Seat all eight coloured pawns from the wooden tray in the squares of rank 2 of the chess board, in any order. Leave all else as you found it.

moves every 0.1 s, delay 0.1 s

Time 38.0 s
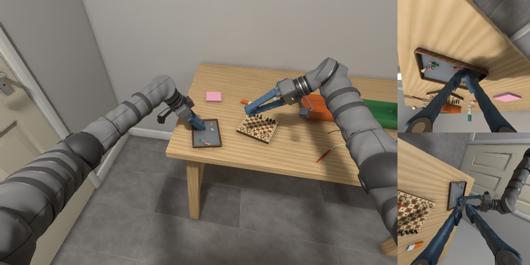C545 R548614390421561510440429462010e596581300 L508650409552584514473500596012e433593327

L501505500
L500504500
hold
hold
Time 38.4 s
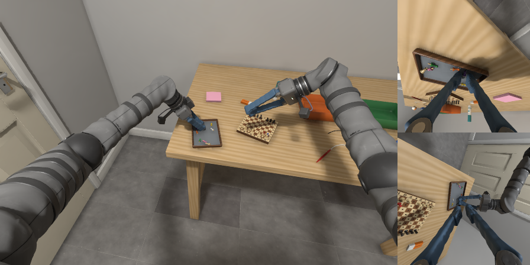C545 R549614390421561510440429462010e596581301 L509651409552584515473500596012e434594327

L500504500500500500496
hold
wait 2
R499501500 L500498500
R498502499 L499483499
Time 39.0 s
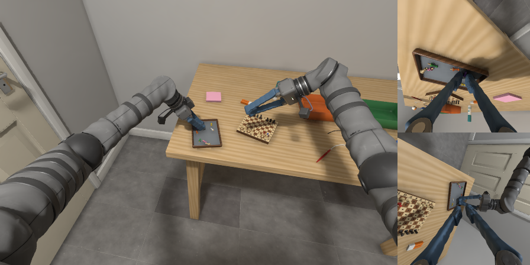C545 R549614390421561510440429462010e596581301 L509651409553584515473500596008e434594327

R496504499 L500471497502502501500
R494506498 L503470491506509501500
R492508498 L509479482509515503500
R491509497 L515489471511520503500
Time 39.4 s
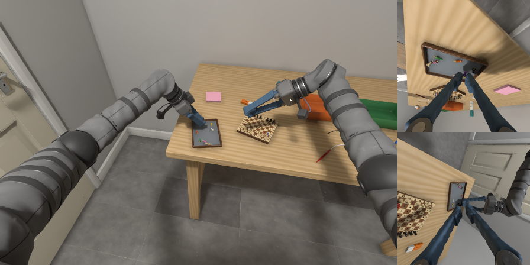C545 R547616390421561510440429462010e596582300 L509643408552584515478496597008e431592327

R491509497 L521492463512521504500
R491509497 L523495458513521504500
R491509497 L521496462516525505500
R491509497 L514498475524535507500
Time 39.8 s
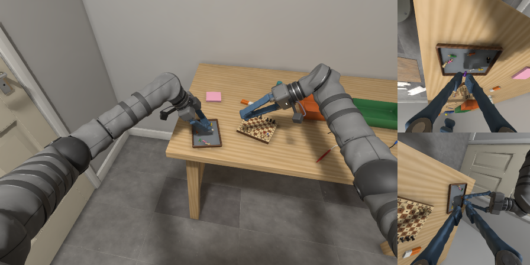C545 R544619389421561510440429462010e595585299 L516641396552584516502481598008e426595325

R492509497 L506499489533546509500
R491508497 L502500498539553511500
R491509497 L500500500540555513500
R491509497 L500500501541554515500
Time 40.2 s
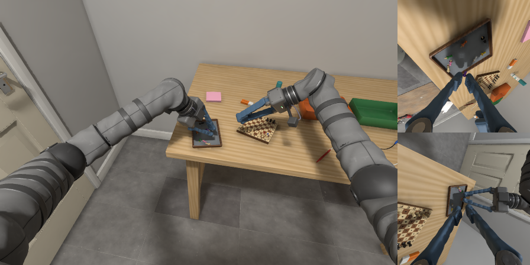C545 R541622388421561510440429462010e594588298 L518640391552583520551451571008e423597322

R492509497 L500499501541554516500
R492509497 L500500501542554517500
R492509496 L500500501541554518500
R492510496 L500500501541553519500
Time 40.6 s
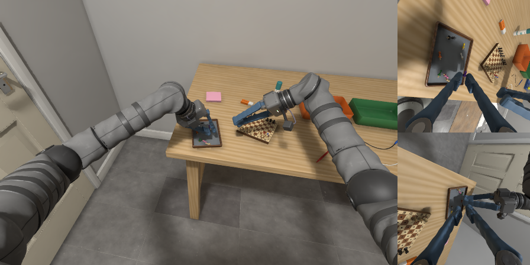C545 R538625387421561510440429462010e593591297 L518640392552581527584446499008e421598321

R492509496 L503499495538549519500
R492509497 L510499482530539515500
R491509496 L519499469521529512500
R491509496 L525498461515522509500
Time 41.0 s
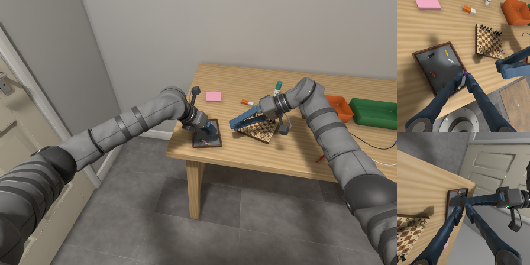C545 R536627385421561510440429462010e592593296 L519640390552579532577474442008e418598320

R492508496 L526498462513520508500
R494507497 L525499469512520508500
R495506498 L520499479511518507500
L513500489
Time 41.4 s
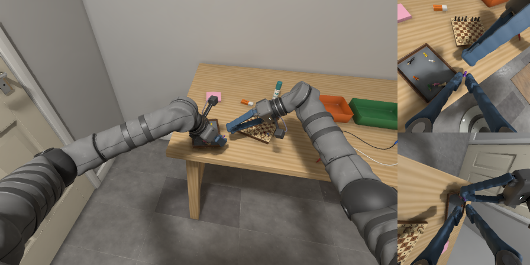C545 R533630384421561510440429462010e591596295 L528640377552579533559495419008e419599320

L505500496503505502500
hold
hold
R498504489505504499500e506528478
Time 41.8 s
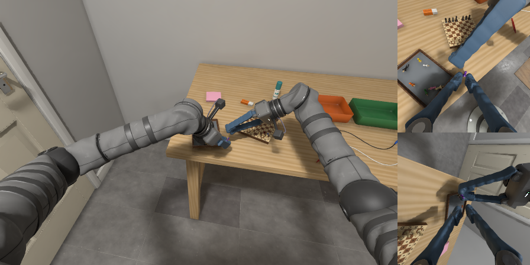C545 R532631384421561510440429462010e591596295 L530639375552579533553500415008e420599320

R496507481509508499500e511547460
R496510480509508499500
R498508488506505500500
hold
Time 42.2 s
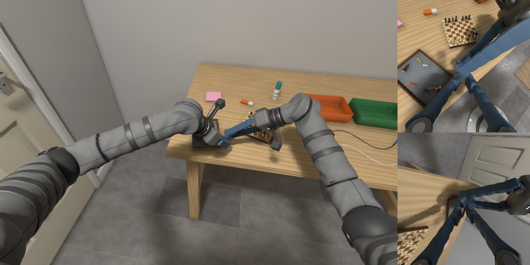C545 R531633379423561520436433461010e593607286 L530639375552579533553500415008e420599321

hold
hold
hold
R500500501
hold
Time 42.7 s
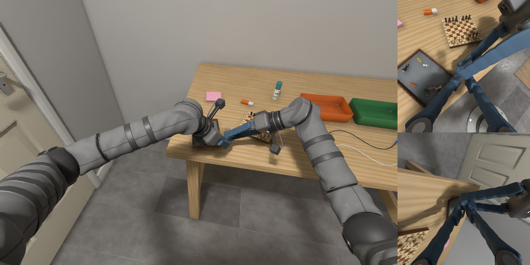C545 R531634378423560521437433461010e593610283 L530640375552579533553500415008e420599320

hold
hold
R500501500500500500496
hold
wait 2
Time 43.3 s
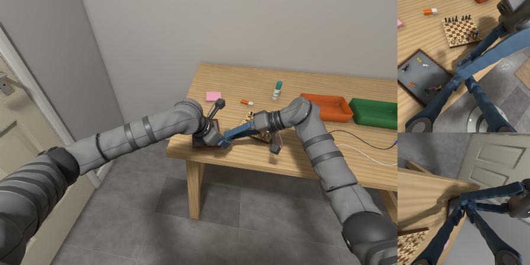C545 R531635379423560521437433461010e593610283 L530639375552579533553500415008e420599320

hold
hold
hold
R499499500
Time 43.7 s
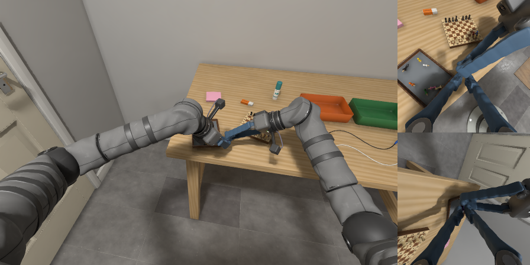C545 R531635379423561521436433461005e593610283 L530639375552579533553500415007e420599320

hold
hold
L500500500500500500505
hold
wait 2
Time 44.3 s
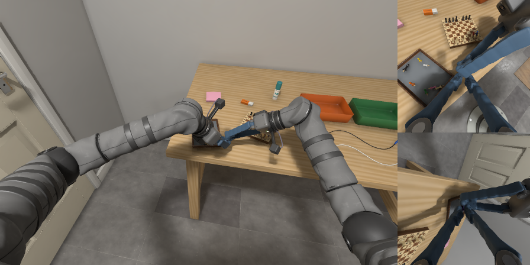C545 R531634379423561521437434461004e593610283 L530639375552579533553500415010e420599320

L499503499501500498500
L495508497504500494500
L492513495506500491500
L490515494508500489500
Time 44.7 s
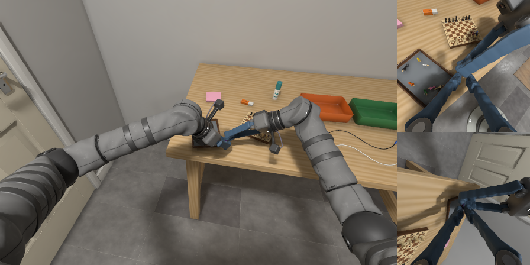C545 R531634379423560521437433461004e593610283 L530640375553578533553500415012e419600319

L492513495507500490500
L494508496
hold
hold
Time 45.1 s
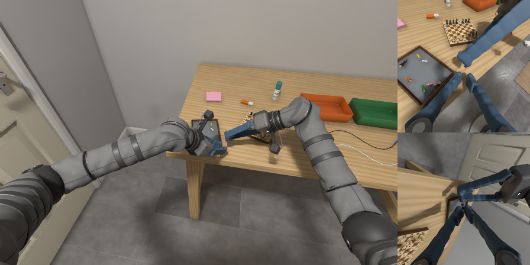C545 R531634379423560521437433461004e593610283 L527645373561569539553500415012e412606311

hold
hold
R507498504502503495500 L493500503494497503500
R514497509504505490500 L486500507488494507500
R524496515505506485500 L479498516483491511500
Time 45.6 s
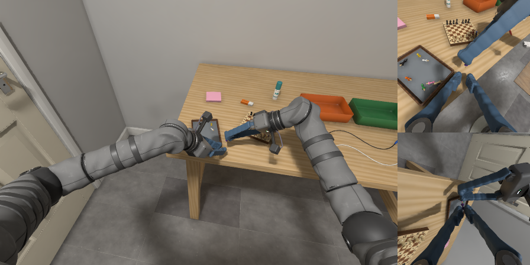C545 R531634379424561522436434461004e593610283 L526645373561569539554500416012e411606311

R531497519505506484500 L475498523482490513500
R536498522505507484500 L474498529482489513500
R538500523506507484500 L475498530481486512500
R538502523505507484500 L483498522477472506500
